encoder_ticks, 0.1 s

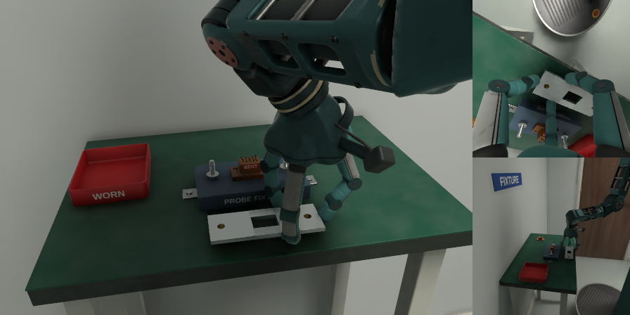R joints -57 4 80 -35 -101 -64, 288 209 25, 0 3 -100, -49 87 2, 51, tips 0 -30 151, 30 18 152, -31 18 152. Torso joints 823. Base. Camera -102 129 326, 81 34 -48, 37 -93 -4
1403,2095,2956,1651,898,1318,51,0,-30,151,30,18,152,-31,18,152,823,0,0,2048

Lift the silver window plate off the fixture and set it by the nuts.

1404,2094,2957,1652,899,1316,51,0,-31,151,31,18,152,-32,18,152,823,0,0,2048
